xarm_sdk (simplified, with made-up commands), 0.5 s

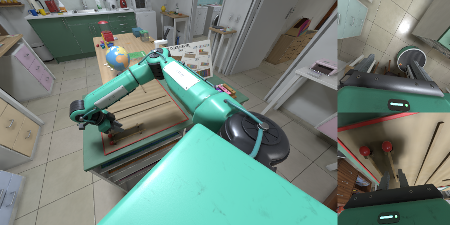R 546 -136 52, -15 -45 -88, 95 -32 0, 26. L 442 447 318, 0 0 -100, 0 -100 0, 110. Base. Head -46 48. Camera 109 -55 579, 46 -48 -75, -72 -69 0
right.set_servo_cartesian([546.1, -135.6, 51.9, 179.8, 28.6, 70.9])
right.set_gripper_position(200)
left.set_servo_cartesian([442.1, 447.1, 317.9, 179.9, 0.1, 0.1])
left.set_gripper_position(850)
base.move(0.0, 0.0, 0.0)
head.move(-46.3, 48.1)

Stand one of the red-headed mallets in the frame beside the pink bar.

right.set_servo_cartesian([546.1, -133.7, 38.8, 179.8, 28.6, 71.0])
right.set_gripper_position(205)
left.set_servo_cartesian([442.0, 447.0, 318.0, 180.0, 0.0, 0.1])
